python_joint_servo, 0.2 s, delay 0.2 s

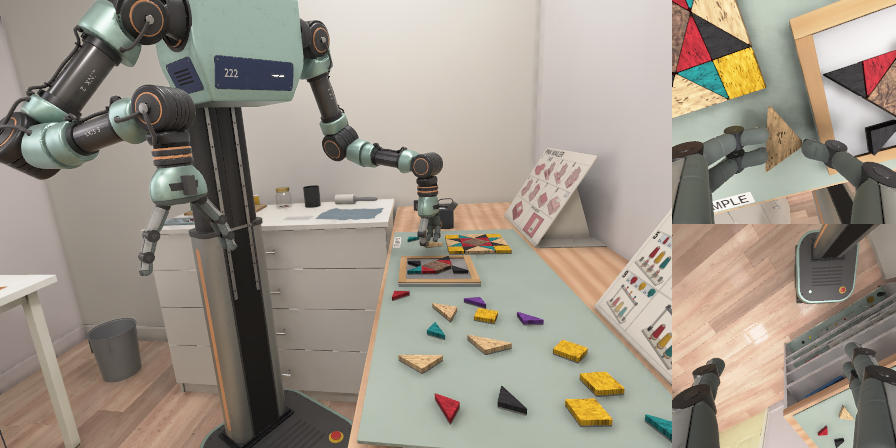R joints -24 40 134 36 -101 -63, 285 -317 213, 0 0 -100, 0 100 0, 126, tips 0 -75 146, 12 74 147, -12 74 147. L joints -10 24 91 24 -81 99, 359 377 43, 0 -1 -100, 16 -99 1, 31, tips 0 25 129, 12 -22 131, -12 -23 131. Torso joints 919. Base. Camera 888 -605 390, -66 72 -24, 75 66 -8
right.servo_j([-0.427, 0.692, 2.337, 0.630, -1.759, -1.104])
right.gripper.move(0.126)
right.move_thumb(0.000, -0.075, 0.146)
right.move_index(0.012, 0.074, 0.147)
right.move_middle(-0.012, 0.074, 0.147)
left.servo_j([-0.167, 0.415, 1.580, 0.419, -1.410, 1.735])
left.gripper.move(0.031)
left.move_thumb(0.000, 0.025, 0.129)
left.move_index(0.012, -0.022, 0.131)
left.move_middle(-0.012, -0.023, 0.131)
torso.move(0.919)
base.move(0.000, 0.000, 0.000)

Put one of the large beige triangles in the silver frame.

left.servo_j([-0.062, 0.275, 1.536, 0.278, -1.476, 1.990])
left.gripper.move(0.016)
left.move_thumb(0.000, 0.021, 0.127)
left.move_index(0.012, -0.019, 0.129)
left.move_middle(-0.012, -0.019, 0.129)
